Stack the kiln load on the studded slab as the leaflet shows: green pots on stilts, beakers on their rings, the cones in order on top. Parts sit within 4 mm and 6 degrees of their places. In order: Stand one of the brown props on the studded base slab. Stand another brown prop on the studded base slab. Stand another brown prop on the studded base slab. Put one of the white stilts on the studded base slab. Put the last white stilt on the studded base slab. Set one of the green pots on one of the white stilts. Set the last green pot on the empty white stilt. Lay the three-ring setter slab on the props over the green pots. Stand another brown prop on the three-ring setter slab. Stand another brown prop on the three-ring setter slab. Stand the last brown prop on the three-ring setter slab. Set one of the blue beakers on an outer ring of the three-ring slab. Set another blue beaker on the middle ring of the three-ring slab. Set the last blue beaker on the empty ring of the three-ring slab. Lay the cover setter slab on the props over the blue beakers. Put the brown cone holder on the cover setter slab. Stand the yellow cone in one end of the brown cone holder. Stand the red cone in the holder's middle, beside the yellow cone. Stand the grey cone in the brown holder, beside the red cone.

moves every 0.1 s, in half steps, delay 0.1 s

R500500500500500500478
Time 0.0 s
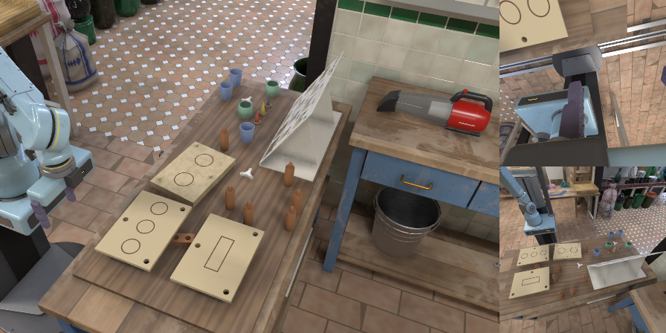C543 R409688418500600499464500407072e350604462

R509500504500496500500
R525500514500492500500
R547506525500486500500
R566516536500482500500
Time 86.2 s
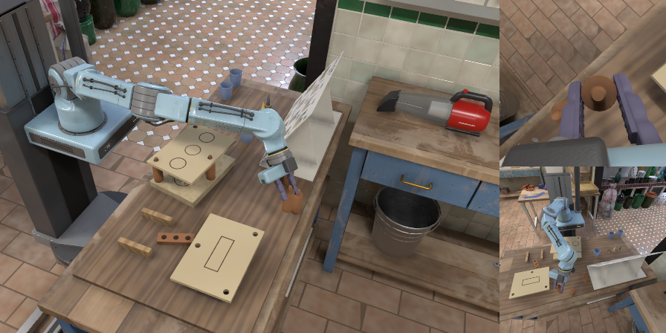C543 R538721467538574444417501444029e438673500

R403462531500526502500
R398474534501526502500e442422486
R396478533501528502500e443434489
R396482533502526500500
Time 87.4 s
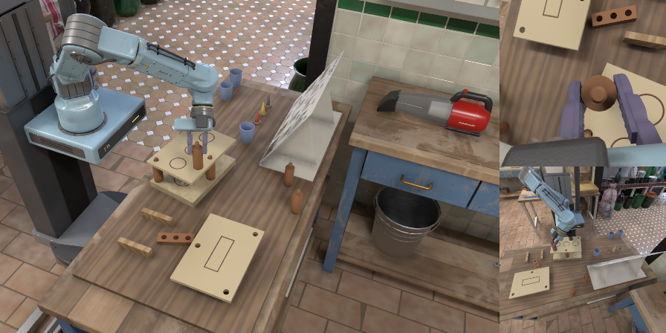C543 R470709489500573432400501501029e404631502

R395494537502526500500e454466512
R399498536501524502500e458470513
R406500534501524502500e462474512
R428506526500520500500e474486506
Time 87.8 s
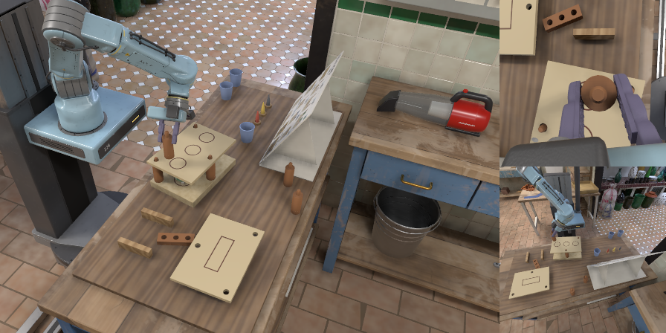C543 R449709497487574434402500519029e394625504

R453510518500514500500
R477508509
R493504503
hold
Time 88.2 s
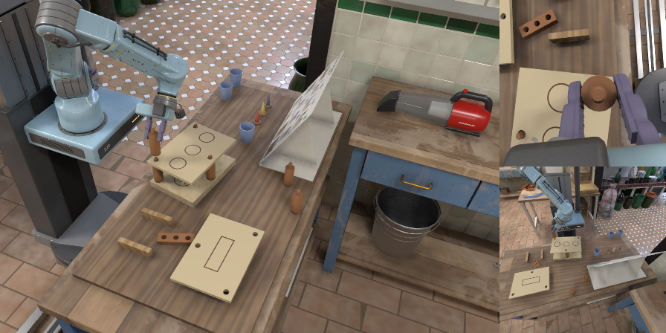C543 R442710499483574434403500525029e392624504

hold
R500510500
R500522502
R500524502
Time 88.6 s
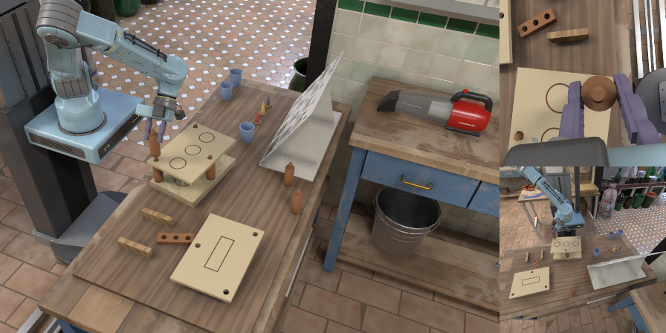C543 R442713499483574434403500525029e394625503

R498520500
R498516500
R500514500
R501510502
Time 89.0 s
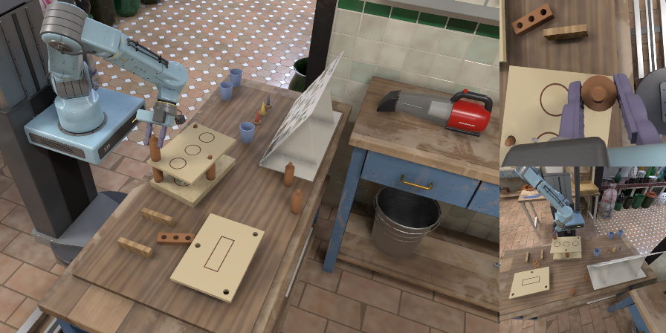C543 R442717499483574434403500525029e396628502

R500504500
hold
hold
R500500500500500500500
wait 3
R500500500500500500513
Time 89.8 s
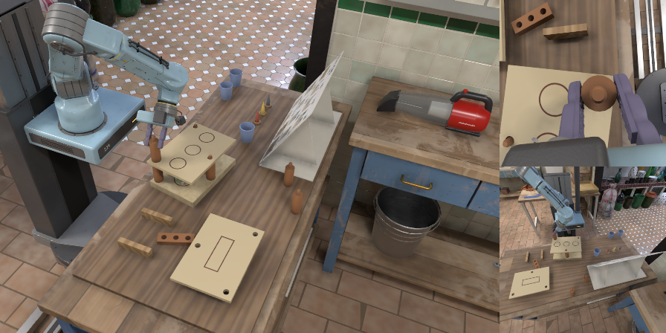C543 R442717499483573434403500525029e396628502

hold
hold
hold
hold
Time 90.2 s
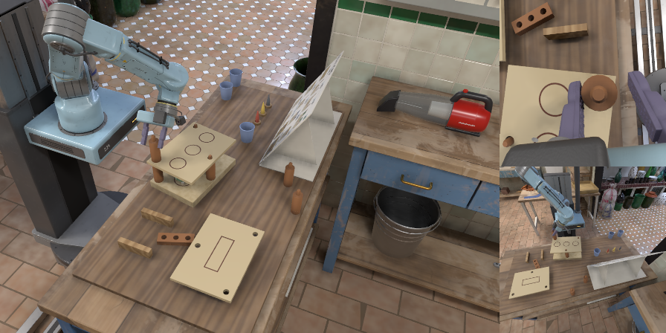C543 R442717499483573434403500525042e396628502

hold
R502488499500500500508
R506472499
R504448499
R504432499502498500500
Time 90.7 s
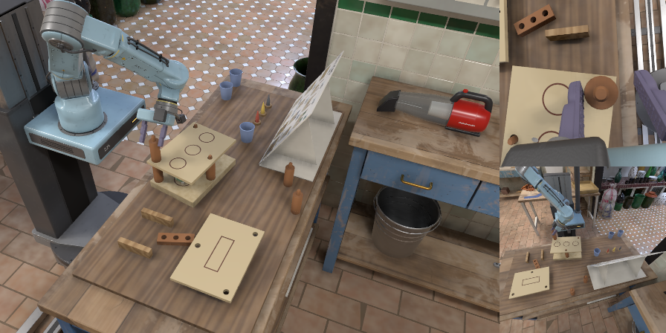C543 R443713499483573434403500525050e393624505

R513430497500486500500e456464531
R528442494500472500500e462474522
R550468489500464498500e485492505
R571496488500462498500e514512485
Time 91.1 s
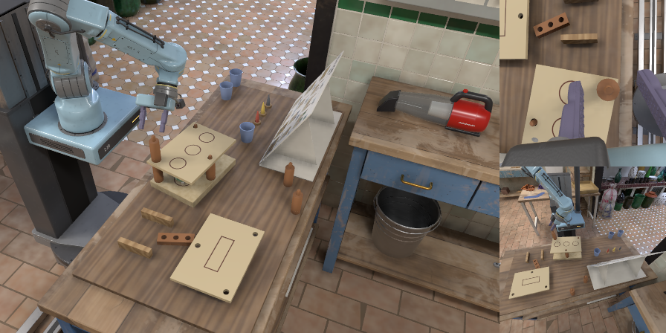C543 R447699498493574433401500511050e386618510

R581514486500464500500e531526474
R581518486498462500500e533530473
R579518488498462500500e529532472
R579520488500462498500
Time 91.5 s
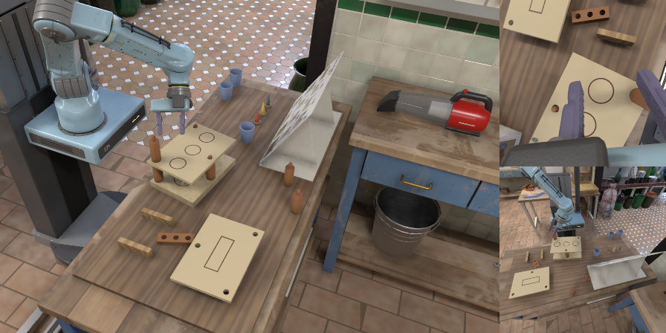C543 R464701495512574433402500483050e393624504

R579522488500462498500
R579522488500462500500
R578522489500462500500
R576522489500464498500e527544465
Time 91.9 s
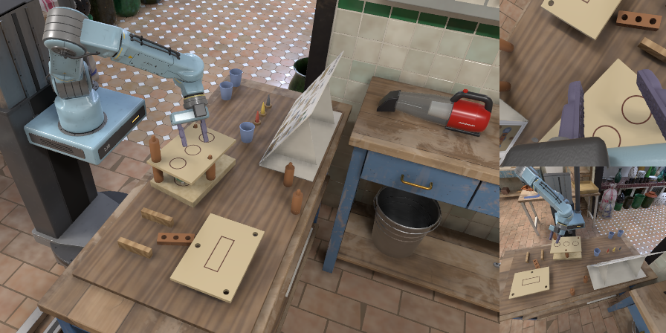C543 R482706493530574440410500456050e399632498

R578524489500462498500e527550465
R578526489500462498500e528550469
R576524491500462500500e527552471
R576524489500462500500
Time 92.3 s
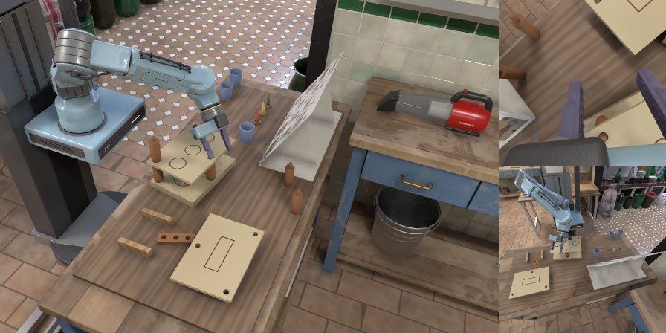C543 R499710490545574451426500432050e405643491

R578526489500462498500
R576526491500464498500
R574524491500464498500
R574526492500462498500
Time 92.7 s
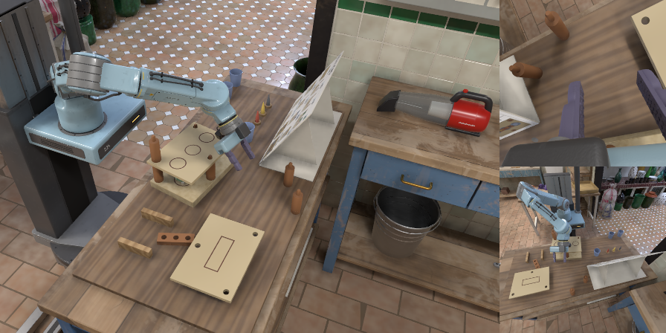C543 R515715488557574465448500415050e412655487

R574526491500462500500e536568486
R574526492500464500500e539572491
R572530492500464498500e542576495
R569528494500464498500e547576503
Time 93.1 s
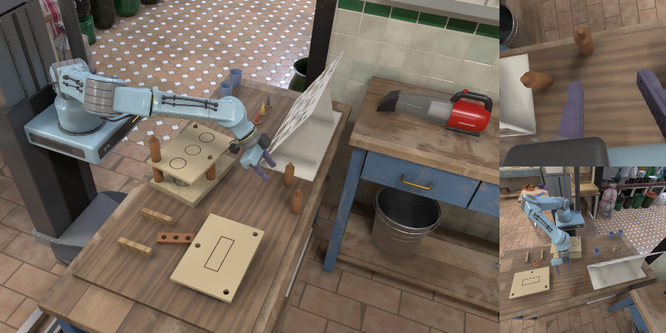C543 R532721486565574483474500403050e420670485

R565528493500466500500e549576511
R561530494500468500500e551576520
R546530496500474500500
R529524499500482498500
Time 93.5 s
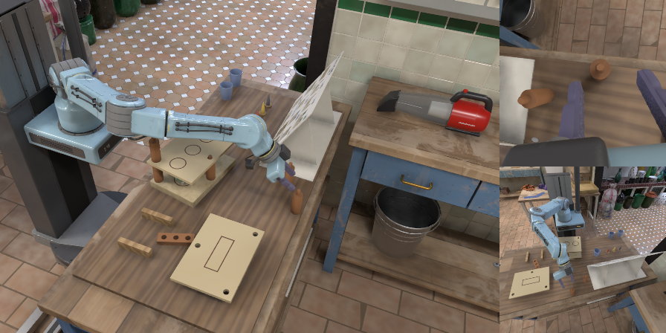C543 R545727484567574500499500400050e431685489

R515514499500490498500
R506506499
R501500502
hold
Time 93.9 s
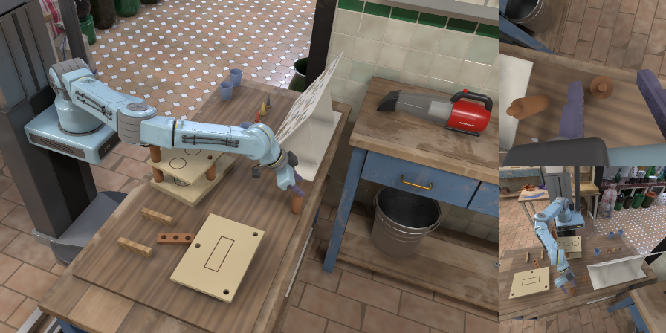C543 R548729484567574504506500400050e433689490

R500502500
R502516500
R506534501500500502500
R506550499
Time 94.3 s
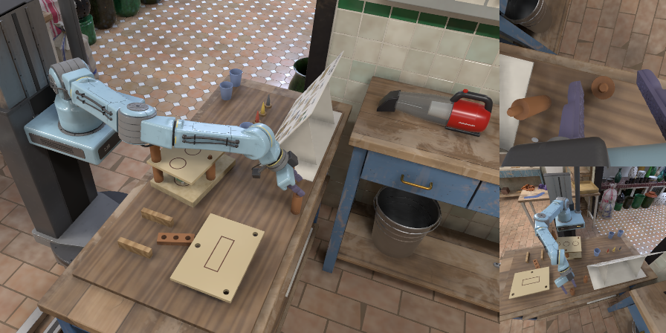C543 R549731484567574504505500400050e434690490

R502556499500500500489
R499544496500500500500
R499532496
R500516498
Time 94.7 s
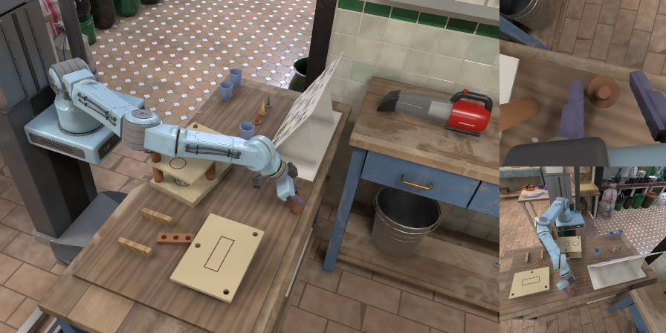C543 R549741484567574504506500400039e435696491

hold
hold
R500500500500500500485
hold
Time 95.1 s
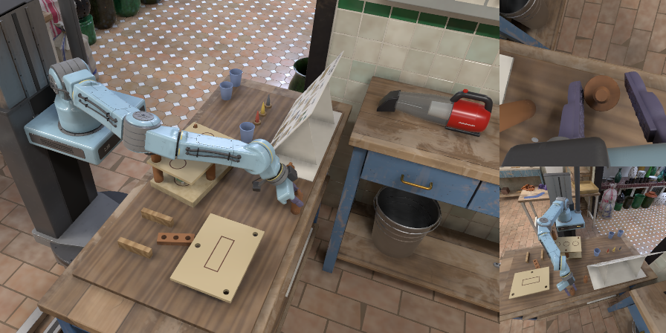C543 R549743484567574504506500400039e435696491

hold
hold
hold
R500500500500500500492
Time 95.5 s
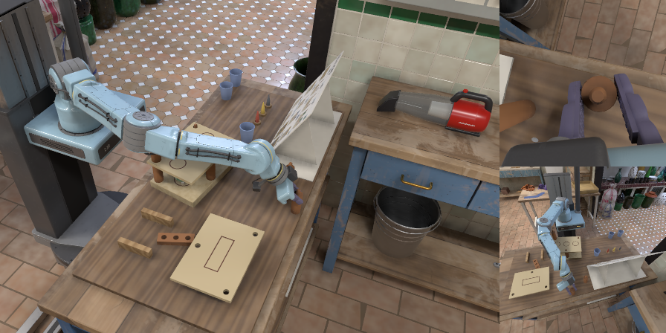C543 R549743483567574504506500400029e435696491

hold
hold
R496484501
R489464504
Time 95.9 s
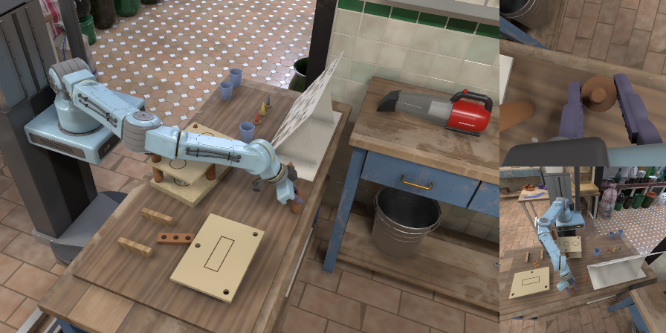C543 R549742484567574504506500400029e434696490

R464450512e462458469
R439448525e435440454
R421446531e423428453
R416448534e423428461
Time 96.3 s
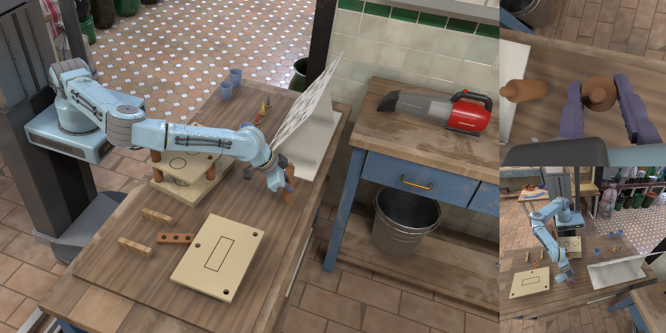C543 R537731488567574503505500400029e422683482

R416450534e425430470
R416450534e425434476
R414448535
R414450535
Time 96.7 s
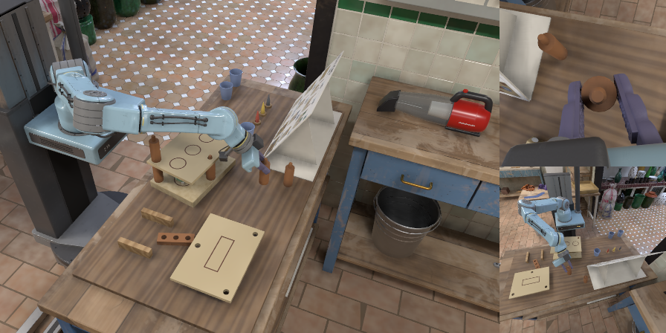C543 R519721496567574503505499400029e406668477

R414450535
R414450535e423446494
R412454535
R412460535
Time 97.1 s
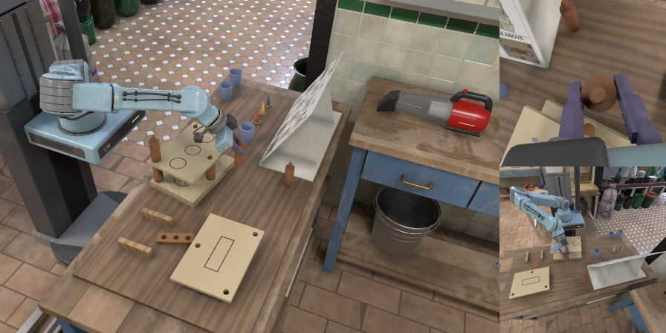C543 R499711503567575503505499400029e390655477

R414470535500498498500
R420484533e432472503
R443506524
R470520514
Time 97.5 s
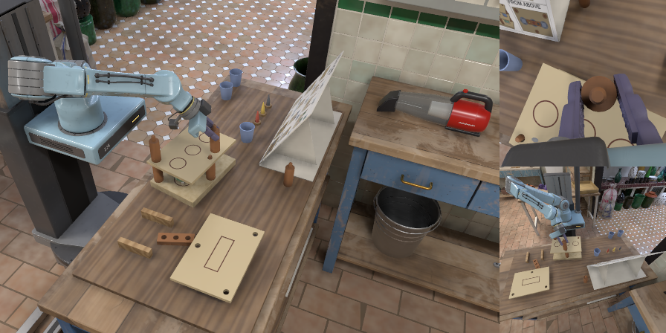C543 R483708510567574503506499400029e376648478

R490516506
R498506501
hold
hold
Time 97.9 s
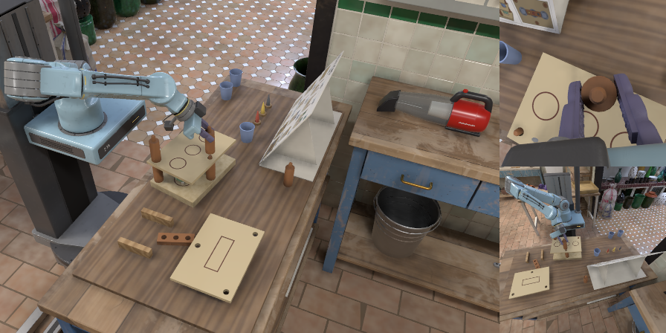C543 R482710511567574504506499400029e376649477

R500512502501500502500
R500524502503500503500
R500526500
R500520500
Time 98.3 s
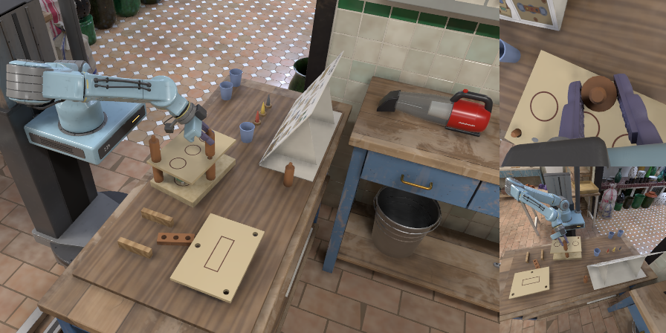C543 R482714511566575505506501400029e377651476

R500518500
R500516500
hold
hold
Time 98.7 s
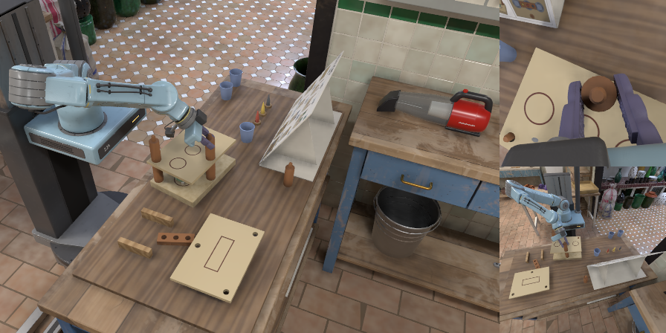C543 R482717511566575505506501400029e378653475

R500504500
hold
R500500500
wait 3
R500500500500500500513
hold
hold
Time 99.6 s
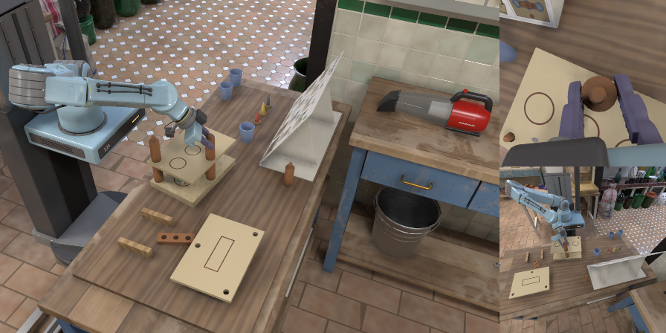C543 R482717511566575505506501400038e378653475

hold
hold
hold
R499488504500500500508
R499472506
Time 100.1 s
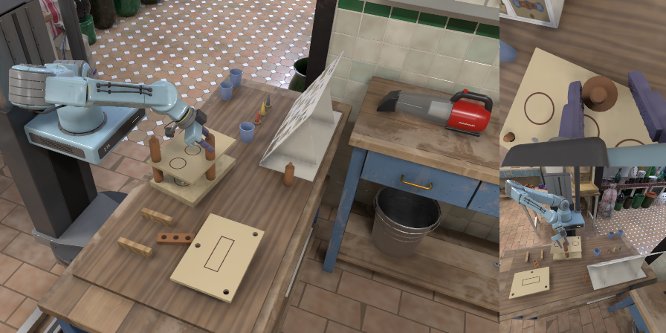C543 R482716511566575505506501400043e378652476

R499448504
R505432497500498500500
R531454481499488504500e510502500
R562488463498478508500e545544482
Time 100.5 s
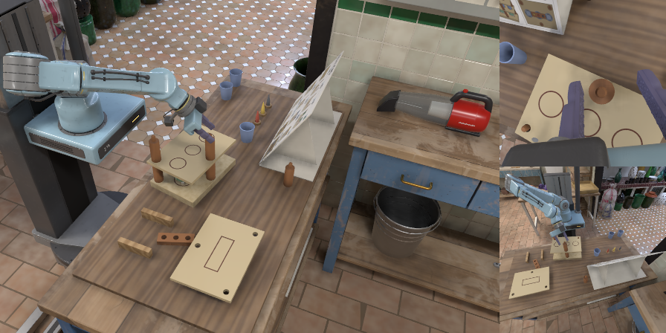C543 R484705510565576507510500400050e377647478

R581518451500474510500e569568475
R583532452498474510500e580572482
R588540459496474509500e590572492
R593544470496474509500
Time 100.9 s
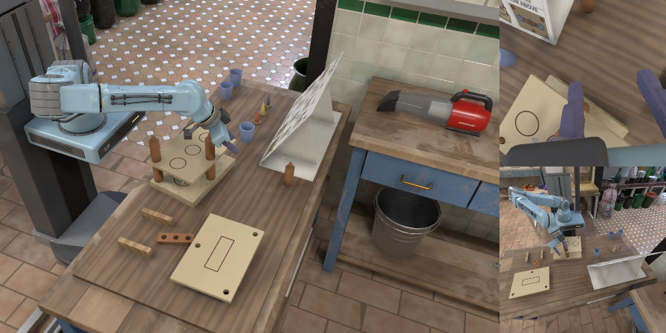C543 R502710500557580518529501404050e394663474

R596544492494474509500
R597544514494474507500
R594542536492474506500
R588540547492476506500
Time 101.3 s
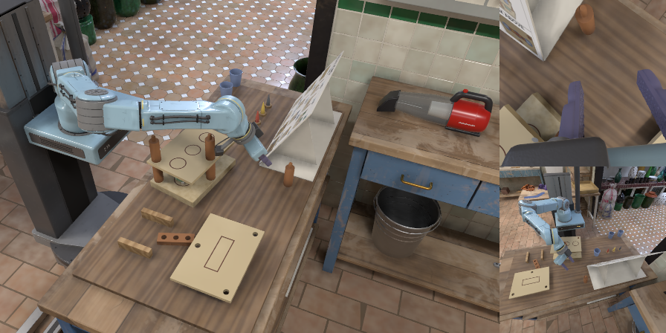C543 R523719502547584526548500412050e418674482

R584540554492476506500e605542570
R573542550492476506500e594544571
R551538537495482505500
R529532523495488503500
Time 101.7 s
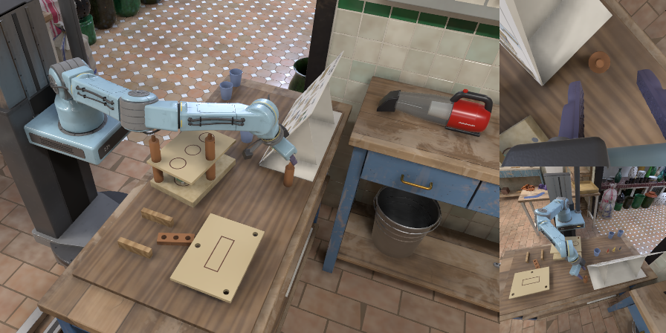C543 R539727512538588530562500421050e438682496

R512518509
R505506503
hold
hold
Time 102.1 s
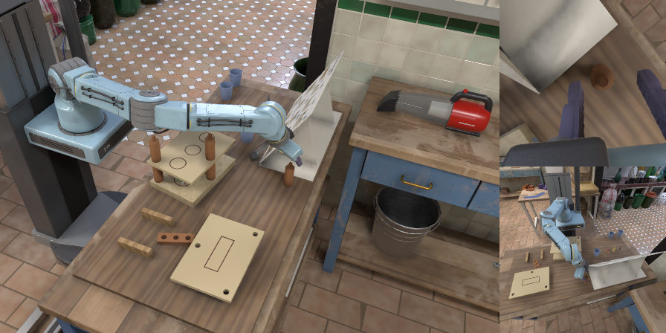C543 R540730513537588530564499423050e440684499

R504520501500500502500
R506540499
R506554501
R502554499500502500489
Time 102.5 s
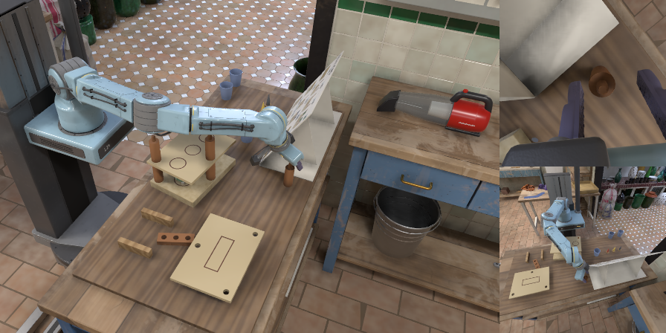C543 R542737513536588529564500423050e442688500

R500544498
R500528498
R500514498
hold
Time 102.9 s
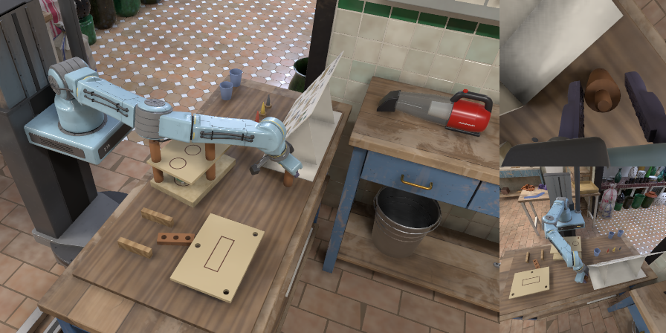C543 R542744513536588529563500422039e442692499

hold
R500500500500500500485
hold
hold
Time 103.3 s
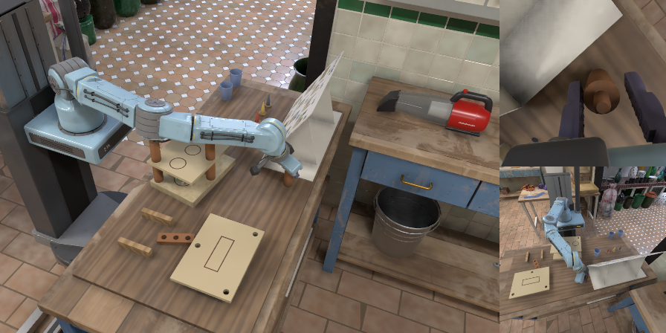C543 R542744513536588529563500422030e442692499

hold
hold
hold
R500478500500498500493
R500456500500498500504e500482502
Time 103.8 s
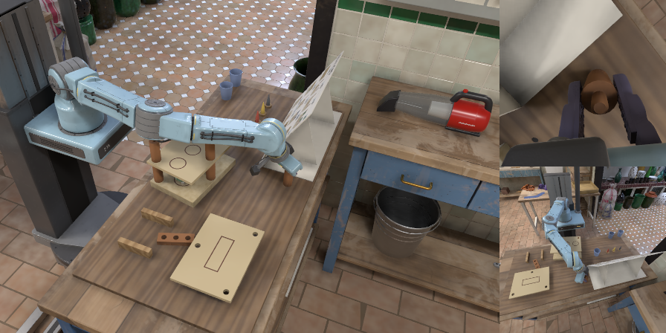C543 R542743513536588530564500423029e442691500

R500428500500496500500
R498410500500496500500
R491398504500494500500
R477402511500494500500
